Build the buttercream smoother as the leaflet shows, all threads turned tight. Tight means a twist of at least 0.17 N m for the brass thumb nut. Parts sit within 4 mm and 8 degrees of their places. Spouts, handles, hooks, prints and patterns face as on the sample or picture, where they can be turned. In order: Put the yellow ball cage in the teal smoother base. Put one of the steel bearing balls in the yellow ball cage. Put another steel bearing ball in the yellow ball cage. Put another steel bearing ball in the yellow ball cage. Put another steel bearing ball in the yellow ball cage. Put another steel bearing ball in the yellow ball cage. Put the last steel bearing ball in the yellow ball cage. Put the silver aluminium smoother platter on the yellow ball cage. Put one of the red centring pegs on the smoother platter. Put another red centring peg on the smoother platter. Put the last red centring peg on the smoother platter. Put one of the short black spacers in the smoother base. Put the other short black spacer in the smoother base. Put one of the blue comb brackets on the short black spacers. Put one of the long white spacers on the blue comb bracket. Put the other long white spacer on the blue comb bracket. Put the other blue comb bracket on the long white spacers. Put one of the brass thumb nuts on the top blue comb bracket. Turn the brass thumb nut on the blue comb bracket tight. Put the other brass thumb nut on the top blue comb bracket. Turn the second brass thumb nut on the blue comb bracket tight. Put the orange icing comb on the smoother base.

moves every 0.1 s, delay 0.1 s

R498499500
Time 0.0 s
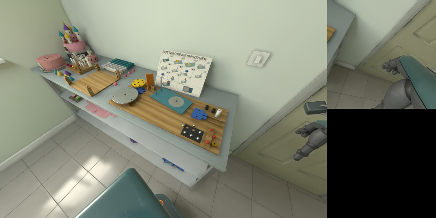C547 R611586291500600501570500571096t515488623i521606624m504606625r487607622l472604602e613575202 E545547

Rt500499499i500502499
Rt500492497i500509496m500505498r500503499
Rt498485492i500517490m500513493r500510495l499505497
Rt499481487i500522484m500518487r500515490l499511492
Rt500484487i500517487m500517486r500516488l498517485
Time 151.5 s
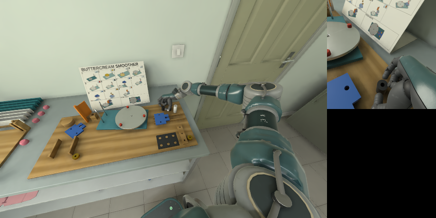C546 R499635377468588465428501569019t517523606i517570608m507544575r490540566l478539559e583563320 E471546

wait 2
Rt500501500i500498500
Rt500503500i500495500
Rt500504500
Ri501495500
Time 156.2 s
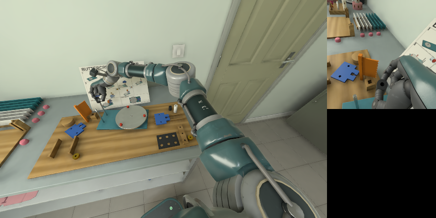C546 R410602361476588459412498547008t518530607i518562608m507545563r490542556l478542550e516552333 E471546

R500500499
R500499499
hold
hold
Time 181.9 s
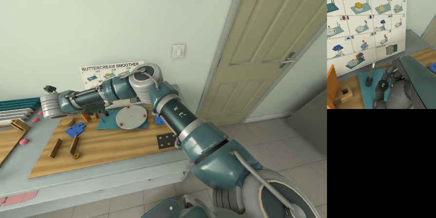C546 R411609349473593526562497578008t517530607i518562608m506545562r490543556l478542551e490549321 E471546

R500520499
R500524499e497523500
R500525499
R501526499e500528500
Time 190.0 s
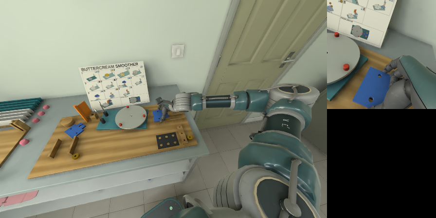C546 R494622356463593494481499598054t515500625i514593626m506544567r490540559l479539554e594558311 E471546

R450474499500503500500m500500497l500501498e460487531
R446478499500503500500e452488532
R443481498500503500500m500501498r500501499l500501499e448490530
R442482498500504500500e443491527
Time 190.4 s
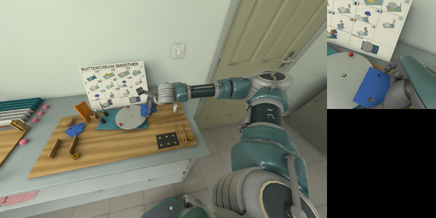C546 R476611356463593495485499599054t515500625i515593626m506544564r490541557l478541552e579553323 E471546

R441483498500504500500e443489522
R441481499500503500500r499502499
R441482499501503500500
R441481499501504501500
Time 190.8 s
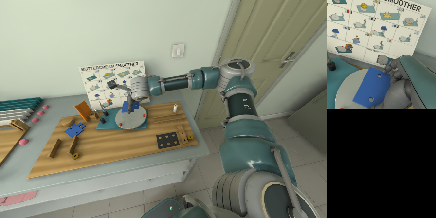C546 R453603356463593496490500599054t515500625i515593626m506545563r490542556l478541551e556548332 E471546

R441483498500504501500e439490504
R442484498500504500500
R444486499501503500500
R449492499501503500500
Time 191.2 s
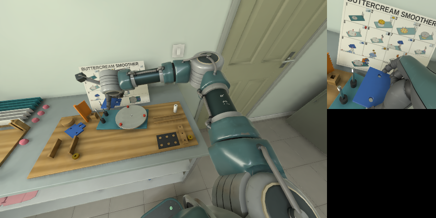C546 R429597356463593498495500600054t515500625i515593626m506545563r490543556l478542551e532544334 E471546

R465502499
R481509498
R495508499500501501500
hold
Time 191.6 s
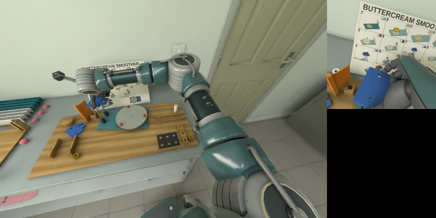C546 R415597356463593500498499600054t515500625i515593626m506545563r490543556l478542551e517545332 E471546

R500499499
hold
R499500498
hold
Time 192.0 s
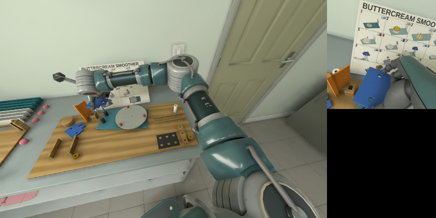C546 R414597356463593500499499600054t515500625i515593626m506545563r490543556l478542551e516546332 E471546

hold
R500501498
R499503498
R499505498
R499506498499499500500
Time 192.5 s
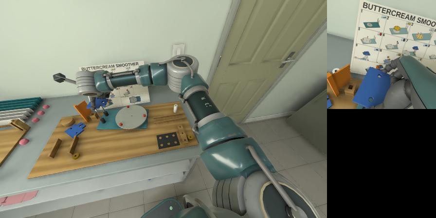C546 R414598356462593500498499600054t515500625i515593626m506545563r490543556l478542551e516547332 E471546

R499506498
R499505499e498501500
R499505499
R500505498
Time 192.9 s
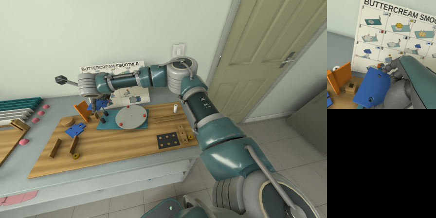C546 R414601356462593499498500600054t515500625i515593626m506545563r490543556l478542551e516548332 E471546

R500506498
R500505499
R500505499
R500505498
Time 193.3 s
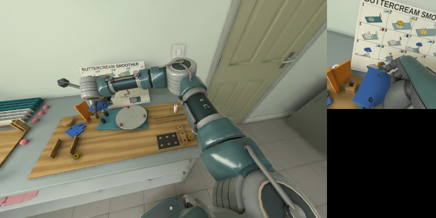C546 R414604356463593499498500600054t515500625i515593626m506545563r490543556l478542551e516549332 E471546

R499505498
R499506498
R499506498
R500505499
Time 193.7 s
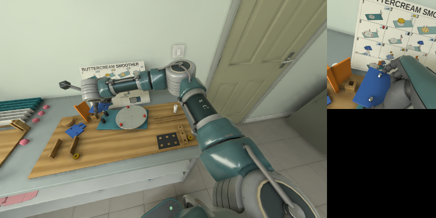C546 R414606356462593499498500600054t515500625i515593626m506545563r490543556l478542551e516551333 E471546

R500504499
R500504499
R500503498
hold
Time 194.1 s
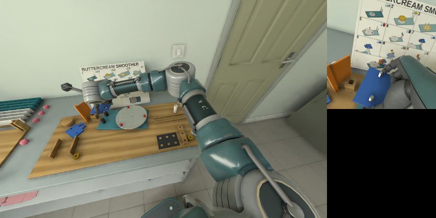C546 R414608356462593499498500600054t515500625i515593626m506545563r490543556l478542551e516552333 E471546

hold
hold
R500504499
R500510499
R500518499e496506499
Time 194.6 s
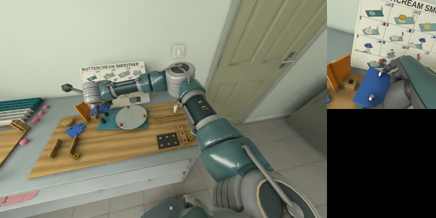C546 R414609356462593499498500600054t515500625i515593626m506545563r490543556l478542551e516552333 E471546

R499522498e496509500
R499523498
R500522498
R501522498
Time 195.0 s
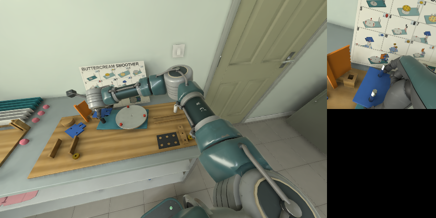C546 R414617356462593499498500600054t515500625i515593626m506545563r490543556l478542551e515556332 E471546

R500515499
hold
R500502499
hold
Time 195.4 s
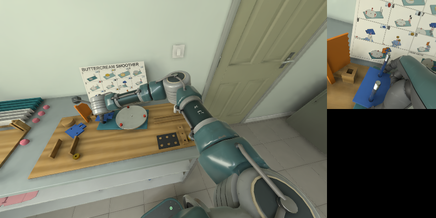C546 R414624356462593499498500600054t515500625i515593626m506545563r490543556l478542551e514560332 E471546

hold
Rt500511501i500488501
Rt499500500i500499500
Rt500499500i500501500
Rt500499500i500502500
Rt500499500i500502500
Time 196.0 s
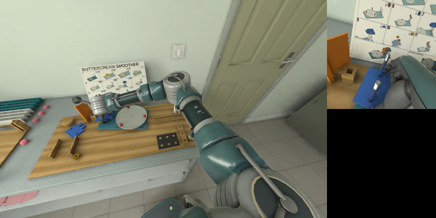C546 R414624356462593499498500600057t515498624i515594626m506545563r490543556l478542551e514560332 E471546

Rt500498500i500502500
hold
Ri500502500m500499504r500499504l500500502
Rt500499500m500499506l500499503
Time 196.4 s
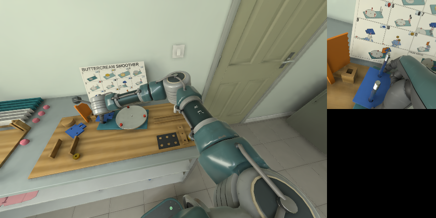C546 R414624356462593499498500600060t515496624i515597626m506545563r490543556l478542551e514560332 E471546

Ri500501500m500500506r500498507l501497504
R500496498t500499500m500500506l501498505
R501489499i500501500m500500505r500501503l500500503
R512483501m500500504r500500502l500501503
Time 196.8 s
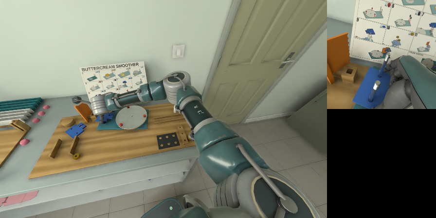C546 R414624356462593499498500600062t515494624i515599626m506544570r490541563l479539556e514560332 E471546

R528482503500501500500m500500502r500500502l500500502
R532487504
R520493502r500499501
Rr500499501l501500501
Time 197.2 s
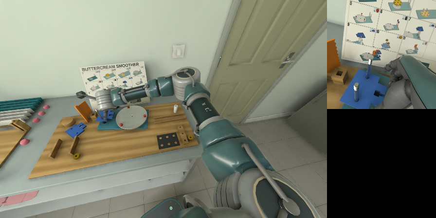C546 R423618357462593499499500600063t515494624i515600625m506544574r490541565l478539559e523557334 E471546

hold
hold
R507499500t500503500i500498500
R517499502t500509500i500492500
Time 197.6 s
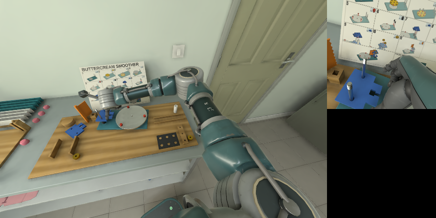C546 R424617357462593499499500600063t515494624i515600625m506544574r490540566l479539560e525557334 E471546

R532499504500501501500t500510497i500489496
R544499506t500511491i500490492
R554499507500502501500t501512484i501490485
R558499508500502501500t501510486i502489486
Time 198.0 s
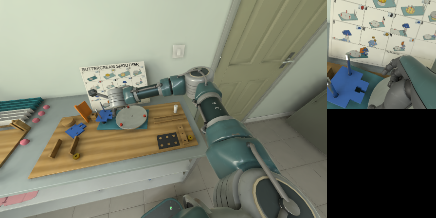C546 R435617359462592499499500600044t515506621i515587622m506544574r490540566l479539560e536557335 E471546

R559500508500502501500t501511491i502490491
R559500509500501501500t500505498i500501501
R558499509500501501500t500508498i501494498m500500499r500500499l500500499
R559499509500502501500t500501499i500499498m500500501r500501500l500499500
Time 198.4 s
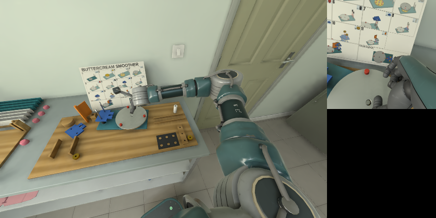C546 R458617363460592500502500600026t517519607i517576609m506544574r490540566l479539560e559558332 E471546

R559499508t500502499i500499498r500501500l500499500
R559499508500502501500t500501500i500497500r500500501l500500501
R559498509t500501500i500498500l500501500
R559499509500502501500t501507498i502490497m500500498r500500498l501501498
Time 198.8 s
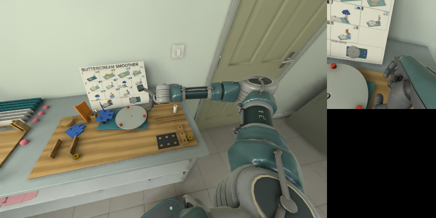C546 R482617367459591501504500600021t516523606i517573608m506544575r490541566l478538560e581559322 E471546

R559499509t500501500i500499500m500500499r500500499l501500500
R558500508500502501500t500504499i500495499m500500499r500500499l500500499
R555502509501502501500t500497501i499503502m500500501r500500501l500500501
R549506507
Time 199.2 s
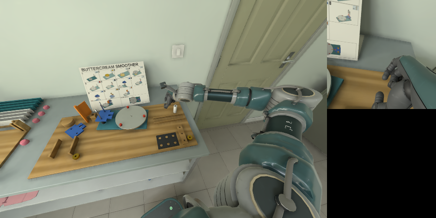C546 R505616371457590502506501600015t517526606i517568607m506544573r490540565l479539559e598559308 E471546

R531512504
R512514501i500501500
R500511499500500500500
hold
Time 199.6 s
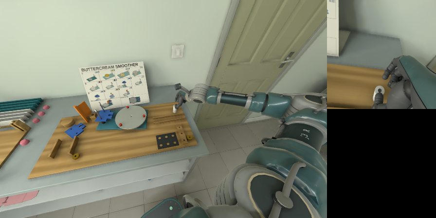C546 R519621374457590503507500600018t517524606i517570608m506544574r490540566l479539560e604559300 E471546

hold
hold
hold
R499505499
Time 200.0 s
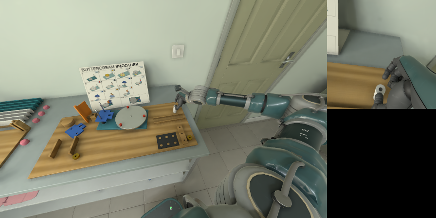C546 R519622374457590503508500600018t517524606i517570608m506544574r490540566l479539560e604559300 E471546

R499512499
R500516499
R500515499
R500508498
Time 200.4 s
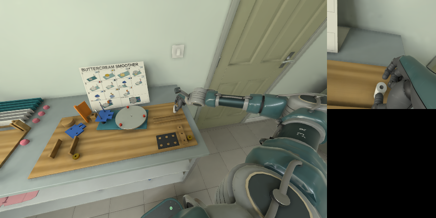C546 R519626374457590503508500600018t517524606i517570608m506544574r490540566l479539560e603559301 E471546

R500503498
hold
hold
Rt501505500i501495500
hold
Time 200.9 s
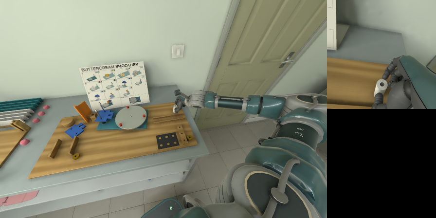C546 R519628374457590503508500600018t517524606i517570608m506544574r490540566l479539560e603560301 E471546

Ri500495500
Rt500502500i500495500
Ri500495500
Rt500502500i501495500
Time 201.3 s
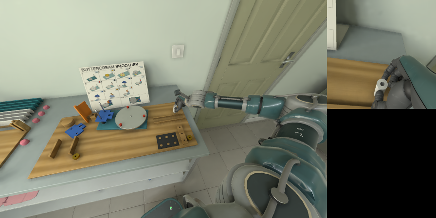C546 R519628374457590503508500600010t518529606i518564608m506544574r490540566l479539560e603560301 E471546

Rt500500499i500499499
Rt500503498i501496497m500500498r500500498l500500498
Rt500507497i501493496m500500497r500500497
Rm500500497r500500497l501500497
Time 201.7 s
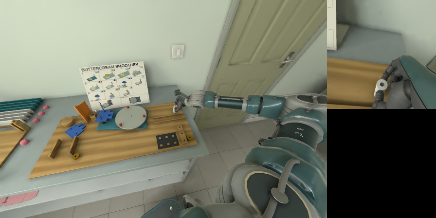C546 R519628374457590503508500600009t518529606i518562608m506544574r490540566l479539559e603560301 E471546

R499496498t501508497i502491496m500500497r500500497
R498489498i502490496m500500497r500500497l501501498
R490481498500499500500m500500497r500500497l501500498
R476476497500497500500m500500497r500500497l500500498
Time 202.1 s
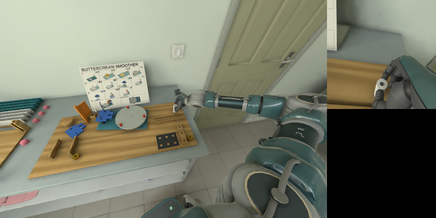C546 R519627374457590503508500600008t518530606i518562608m506544569r490540562l479540556e603560301 E471546

R461475495500495500500
R450477494500494500500m500500497r500501497l500500498
R445481493500494500500
R443482493500494500500m500500497l500501498e469498531
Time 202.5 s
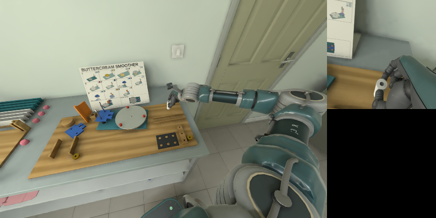C546 R503617372456590500501500600008t518530607i518562609m506544565r490541558l479540553e595560310 E471546

R443483493500494500500e467495530
R444482494500493500500m500501498r499501499
R444482494500493500500
R444482493500493500500r500501499l500501499
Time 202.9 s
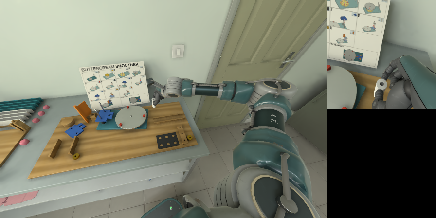C546 R483611370457590497493501600008t518530607i518562609m506544563r490541557l478541552e584558319 E471546

R443483493500494500500
R443482493501494501500e456493521
R443482493501493501500e455491517
R444482493501493500500
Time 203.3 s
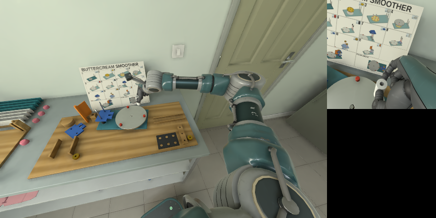C546 R461604368457590492484501599008t518530607i518562609m506545562r490542556l478542551e567557329 E471546

R444483493500493500500
R444482494500494500500
R444483494500494500500e451491506
R444483493500494500500
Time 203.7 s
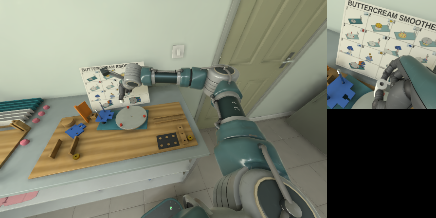C546 R436597365458590488474501597008t518530607i518562609m506545562r490542556l478542551e543553335 E471546

R445484493501494501500
R448489493501494501500
R459498495501495500500
R475506497500497500500
